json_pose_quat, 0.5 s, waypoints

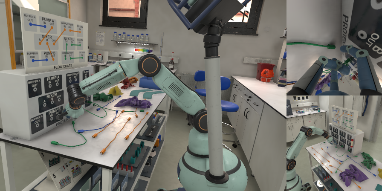R 635 105 40, 46 -50 -74, 51 -53 68, 39, tips 0 28 103, 23 13 147, -23 13 146. Base. Camera 10 928 455, 27 -93 -25, -95 -29 8
{"arm": {"position": [0.635, 0.105, 0.040], "rotation": [0.339, 0.865, 0.346, 0.132], "gripper": 0.039, "thumb": [0.000, 0.028, 0.103], "index": [0.023, 0.013, 0.147], "middle": [-0.023, 0.013, 0.146]}, "base": [0.000, 0.000, 0.000]}

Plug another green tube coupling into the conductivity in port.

{"arm": {"position": [0.636, 0.106, 0.007], "rotation": [0.343, 0.876, 0.316, 0.119], "gripper": 0.038, "thumb": [0.000, 0.028, 0.102], "middle": [-0.024, 0.013, 0.146]}}
